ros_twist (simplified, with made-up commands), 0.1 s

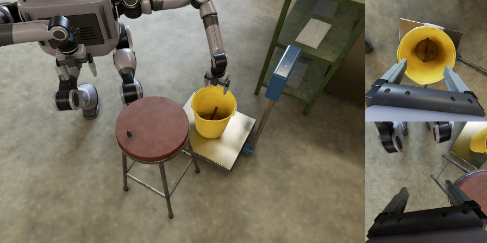R 340 29 710, 0 0 -100, 0 100 0, 94. L 243 611 419, -12 5 -99, 61 79 -3, 94. Camera 1127 317 1469, -55 7 -83, 14 99 -1

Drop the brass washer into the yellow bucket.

finished: true
